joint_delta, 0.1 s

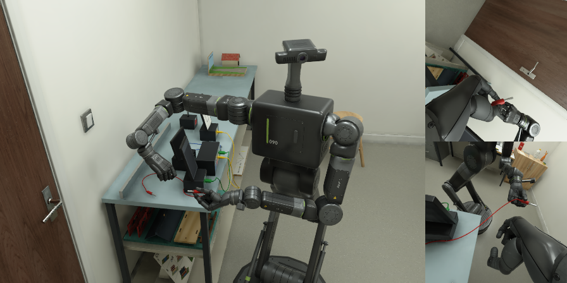R joints 84 92 -96 98 119 -88 -84, 256 -467 180, -22 -13 -97, -2 99 -13, 12, tips 18 28 106, 18 66 108, 6 44 74, -10 40 66, -21 39 60. L joints 13 0 -62 99 24 -22 151, 304 -270 197, 15 -86 48, -38 40 83, 0, tips 14 -36 124, 16 -58 126, 7 -45 63, -10 -43 56, -22 -42 50. Torso joints 365. Base. Camera 1290 435 1078, -75 -47 -47, -51 86 -5

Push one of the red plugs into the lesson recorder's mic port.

R461472476410494470366499t500500500i500500500m500500499r500500500l500501500 L500500500500501500500500t505473488i506529485m500500500r500500500l500500500 B500500500
